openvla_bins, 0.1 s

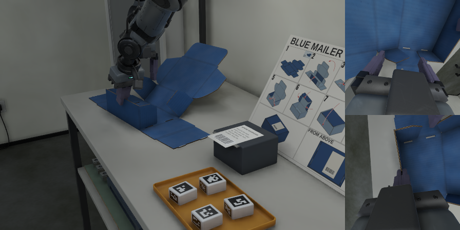R -158 -49 1297, -22 72 66, 82 -23 53, 3. L -111 -128 1438, -3 94 33, -83 16 -53, 94. Base. Camera 511, -4 -92 -38

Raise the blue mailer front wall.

128 128 128 128 128 128 0 122 129 124 129 128 128 254 128 128 128
